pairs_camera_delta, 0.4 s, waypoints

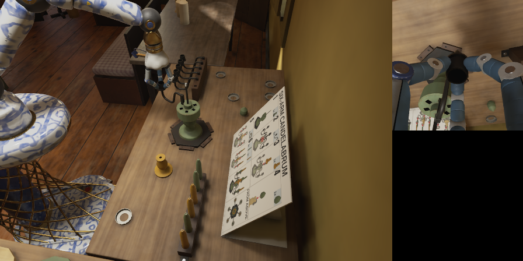R -138 -182 1008, 4 69 73, 79 -46 39, 20, tips 0 -18 145, 14 9 144, -16 9 145. Base. Camera 1551, -5 -69 -72

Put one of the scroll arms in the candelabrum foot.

position x=+0 y=+5 z=+5 rotation rx=+0.0 ry=+0.1 rz=+0.0 grip=-15 thumb thumb_x=+0 thumb_y=+20 thumb_z=-12 index index_x=-25 index_y=-15 index_z=-18 middle middle_x=+27 middle_y=-15 middle_z=-19
